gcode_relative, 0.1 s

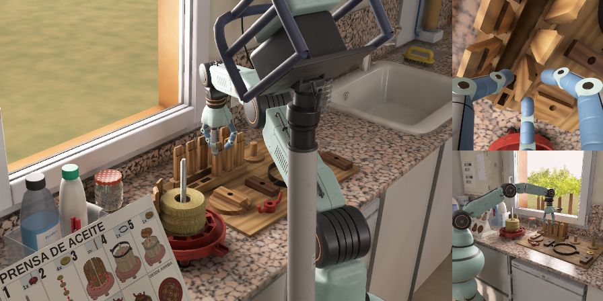R 588 -338 141, -1 -11 -99, -100 6 0, 39, tips 0 -28 146, 24 14 147, -24 14 147. Base. Camera -557 1100 1060, 55 -71 -45, -78 -63 4

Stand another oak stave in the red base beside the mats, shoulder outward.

G91 G1 X0.0 Y0.0 Z0.0 A0.0 B0.0 C0.0 S33.0
M100 (thumb) 0.0 4.3 0.2
M100 (index) -3.6 -3.1 0.2
M100 (middle) 4.6 -3.1 0.2
